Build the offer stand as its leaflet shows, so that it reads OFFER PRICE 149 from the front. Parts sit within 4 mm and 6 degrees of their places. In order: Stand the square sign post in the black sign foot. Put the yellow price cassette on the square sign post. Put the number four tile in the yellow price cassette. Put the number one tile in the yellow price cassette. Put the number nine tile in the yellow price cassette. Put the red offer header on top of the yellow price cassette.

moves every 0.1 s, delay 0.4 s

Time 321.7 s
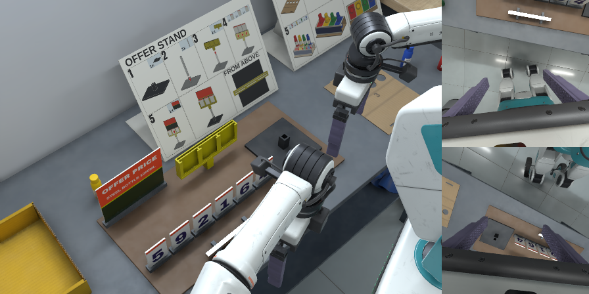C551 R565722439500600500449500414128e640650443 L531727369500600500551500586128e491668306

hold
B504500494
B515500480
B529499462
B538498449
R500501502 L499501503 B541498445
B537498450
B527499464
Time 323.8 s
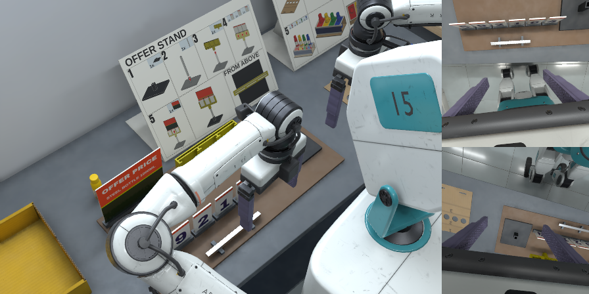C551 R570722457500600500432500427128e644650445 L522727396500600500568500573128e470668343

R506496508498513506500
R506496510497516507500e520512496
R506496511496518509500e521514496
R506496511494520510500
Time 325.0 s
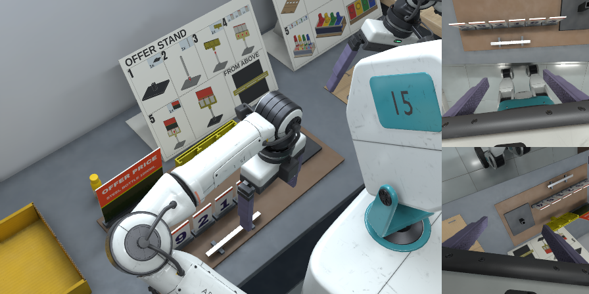C551 R575719468464593491407464490128e668673445 L522727396500600500568500573128e470668343

R479502497482513507500e496535516
R475501494481511506500e490533519
R472500490481509504500e486528520
R471499487482508502500e482522520
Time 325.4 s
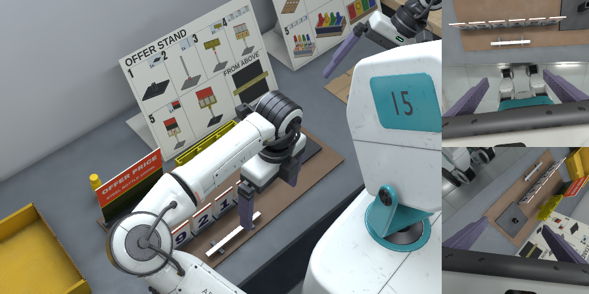C551 R570720469446582481417452527128e670689450 L522727396500600500568500573128e470668343

R470497486484506500500e479520520
R469496484485505499500e476514520 Le500500500
R469495482487504497500e475508519
R470494480488503496500e473502518 Le500499500
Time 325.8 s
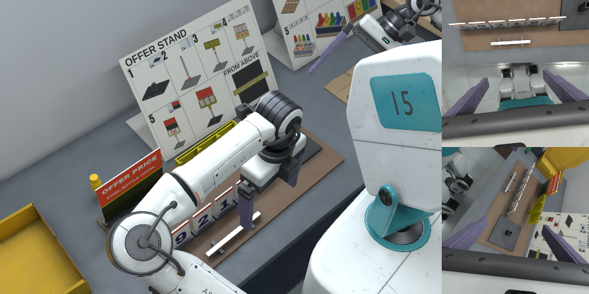C551 R559720465437571469427457553128e664701458 L522727396500600500568500573128e470668343

R473495480489502495500e474498516 Le501499500
R476495481492502494500e476495513 Le500500498
R478496482494502494500e476492511
R481496483495503494500e479490509 Le501499500
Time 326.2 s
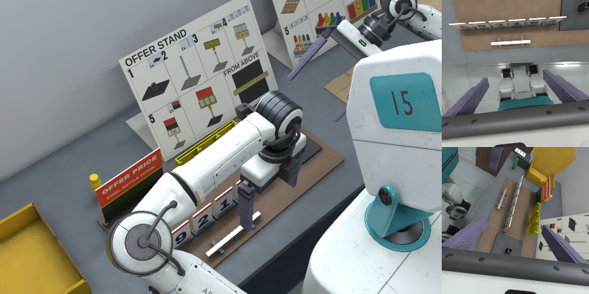C551 R546718458436565458429473566128e653705467 L522727396500600500568500573128e470667343

R484497485496503494500e481490507
R487498487497502494500e482490506
R489498489498502494500e486488504
R492499491499502495500e488490503
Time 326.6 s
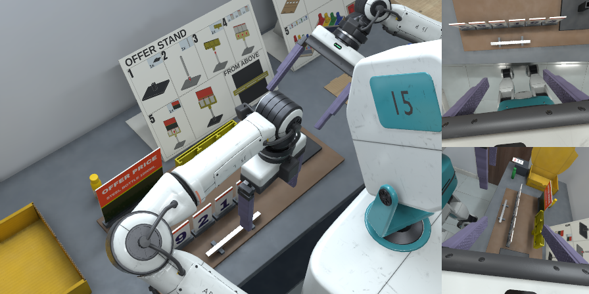C551 R536717451441565453430486570128e644703471 L522727396500600500568500573128e470667342

R494499493500502497500e491494502
R496499496500501498500e495494501
R497500498e497494500
R498500499e499498500
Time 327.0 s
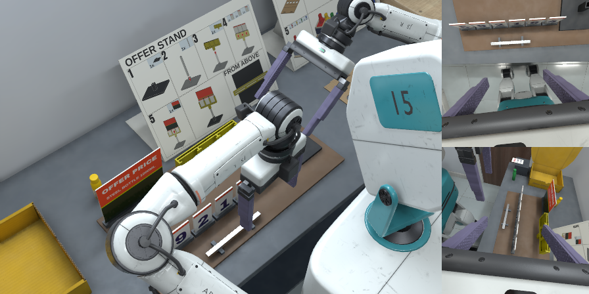C551 R530716444446569452432498573128e635698474 L522727396500600500568500573128e470667342

R500500499500500500500
hold
R500500500
R500500501500500500460 L500500500500500500460
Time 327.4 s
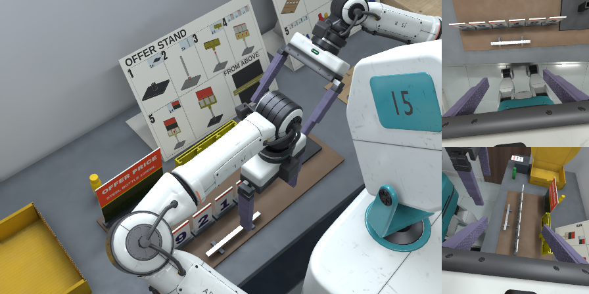C551 R528716443448571452433500574128e633696474 L522727396500600500568500573128e470667342

R500500501500500500460 L497506502500493500460
R500500500500500500460 L493513505500482500460
L490519508500474500500
R500500500500500500460 L489522509500471500500
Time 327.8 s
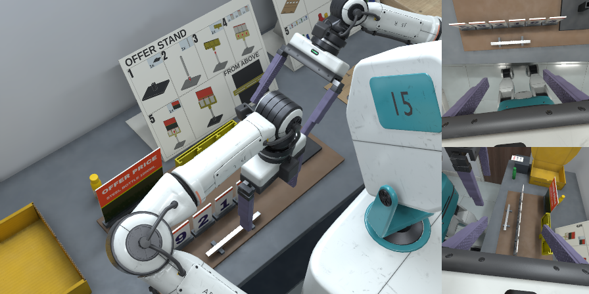C551 R528716443448571452433500574128e633696474 L522727396500600500568500573128e470667342

R500500500500500500460 L488523510500469500460
R500500500500500500460 L487523510500468500460
L487523510501469500468
L488523509501469500500
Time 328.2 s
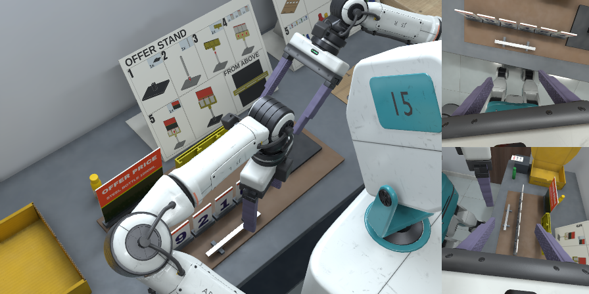C551 R528716443448571453433500574085e633696474 L519733399500600500544500590096e469668342

L488523509500468500500e500502503
L488524509500468500500
L488525510500469501500
L488528509500469501500
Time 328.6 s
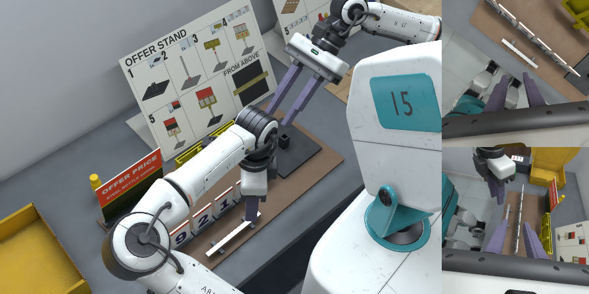C551 R528716443448571453433500574036e633696474 L512745403500600500491500600036e468672343

L490532507501475500500
L494535505501484500500
L497532502500492500500
L499524501500497500500e500507505
